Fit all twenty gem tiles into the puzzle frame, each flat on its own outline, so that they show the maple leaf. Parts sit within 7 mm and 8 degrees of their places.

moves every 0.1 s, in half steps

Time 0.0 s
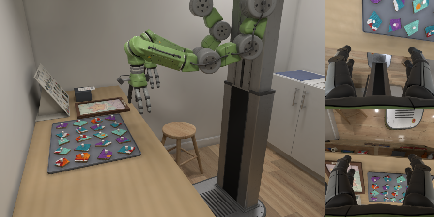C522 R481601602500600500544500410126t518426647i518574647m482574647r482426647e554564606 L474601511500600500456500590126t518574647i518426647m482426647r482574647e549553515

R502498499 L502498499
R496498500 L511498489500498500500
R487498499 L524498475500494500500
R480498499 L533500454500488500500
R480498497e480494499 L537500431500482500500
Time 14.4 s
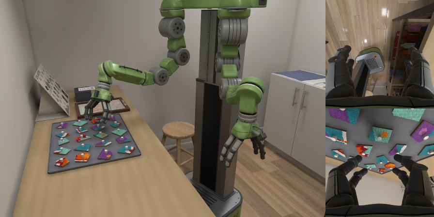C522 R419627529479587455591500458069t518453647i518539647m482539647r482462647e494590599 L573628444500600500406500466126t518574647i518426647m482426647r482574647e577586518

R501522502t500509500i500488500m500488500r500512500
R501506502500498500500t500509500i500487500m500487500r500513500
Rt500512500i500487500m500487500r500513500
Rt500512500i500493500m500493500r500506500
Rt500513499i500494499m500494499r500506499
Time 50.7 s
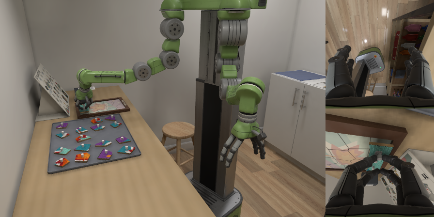C522 R378637607470583547416500446008t518488646i518512646m482507645r482493644e471583599 L573628444500600500406500466126t518574647i518426647m482426647r482574647e577586518

hold
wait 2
R501500502
R501504502
R502506499
R502508499
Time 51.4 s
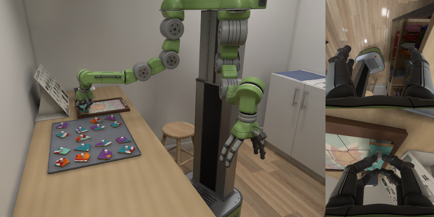C522 R378638607470583547416500446008t518488646i518512646m482507645r482493644e471583599 L573628444500600500406500466126t518574647i518426647m482426647r482574647e577586518

R503508501
R501510502
R500508500
R500506500
R500502500
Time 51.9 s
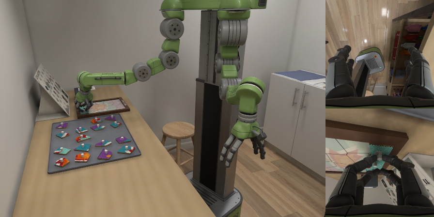C522 R378640607470583547416500446008t518488646i518512646m482507645r482493644e471584599 L573628444500600500406500466126t518574647i518426647m482426647r482574647e577586518

Rt500503499i500496499r500501500
Rt500501500i500499500m500499500
R502500499t500499500i500501500m500501500r500499500
Rt500499500i500501500m500502500r500499500
Rt500498500i500502500m500503500r500498500
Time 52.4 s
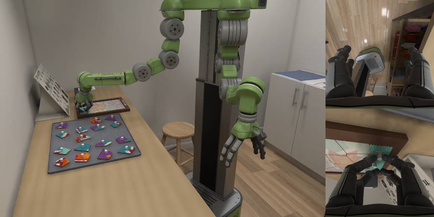C522 R377641607470583547416500446011t518487647i518514647m482508645r482492645e471584599 L573628444500600500406500466126t518574647i518426647m482426647r482574647e577586518

R501500502t500497500i500503500m500503500r500497500
Rm500503500r500496500
Rt500498500m500505501r500495501
R503496501r500495502
R503480501m500504502r500495502
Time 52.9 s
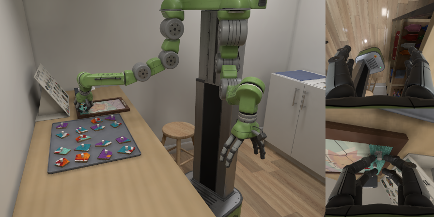C522 R377641607470583547416500446017t518484647i518516647m482513645r482487646e471584599 L573628444500600500406500466126t518574647i518426647m482426647r482574647e577586518

R506464498m500503501
R526460483499498498500
R551468466499496498500
R572478449497494499500m500501500r500499500
R585486438497494499500
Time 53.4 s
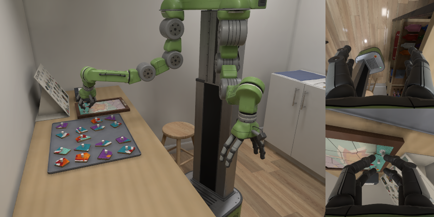C522 R384633602469584545417500444017t518484647i518517647m482516646r482484647e479584599 L572628444500600500406500466126t518574647i518426647m482426647r482574647e577586518

R595494431499494496500
R600498427499494496500
R602500426497494497500
R602502426497494497500e555508504 Le500498500
R597504431497494497500
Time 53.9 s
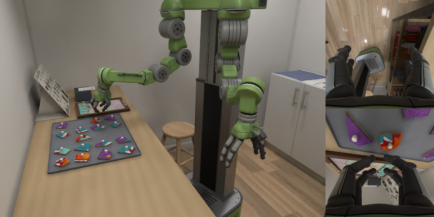C522 R412632581467585541421499438017t518483647i518517647m482517646r482483647e496586599 L573628444500600500406500466126t518574647i518426647m482426647r482574647e577586518

R590506435499494496500
R579508444499494496500
R566512454499496496500
R547516466499498496500
R532520478499498496500
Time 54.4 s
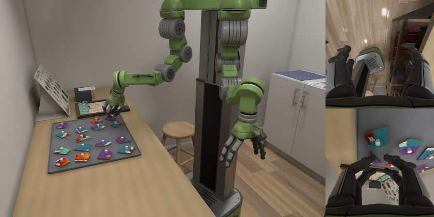C522 R429634568467586539424500435017t518483647i518517647m482517646r482483647e503586600 L573628444500600500406500466126t518574647i518426647m482426647r482574647e577586518

R517512489
hold
R501500502498500501500
hold
hold
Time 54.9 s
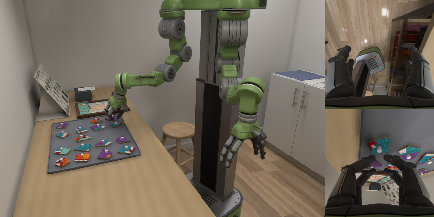C522 R432636566467587538425500434017t518483647i518517647m482517646r482483647e504586600 L573628444500600500406500466126t518574647i518426647m482426647r482574647e577586518

hold
hold
hold
R499500503
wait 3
R501514504
R500526504
R500528504
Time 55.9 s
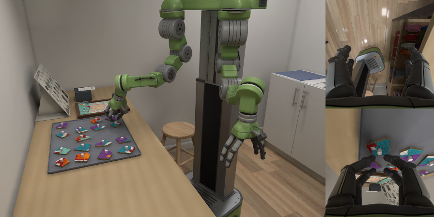C522 R432639566467587538425500434017t518483647i518517647m482517646r482483647e504587600 L573628444500600500406500466126t518574647i518426647m482426647r482574647e577586518

R500522500t500503500i500497500m500498500r500503500
R501516502t500506500i500494500m500495500r500505500
R501508502r500505500
Rt500501500i500498500m500499500r500502500
Rt500504498i500494497m500495498r500506498
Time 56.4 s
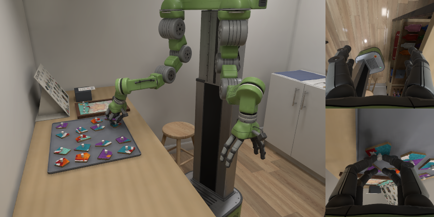C522 R432643566467587538425500434010t518487647i518513647m482513646r482488647e504588600 L573628444500600500406500466126t518574647i518426647m482426647r482574647e577586518

R501502502i500493496r500506497
R501500502t500506498i500492497m500494498r500506498
R501496502
R501490502
R501482502
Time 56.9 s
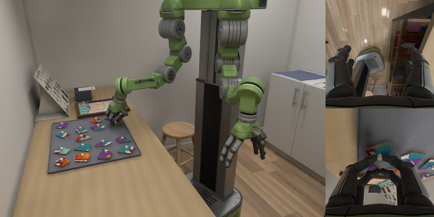C522 R432642566467587538425500434008t518489647i518512647m482508645r482493645e504588600 L573628444500600500406500466126t518574647i518426647m482426647r482574647e577586518

R501472502
R501464502
R501462502
R501474502
R501490502
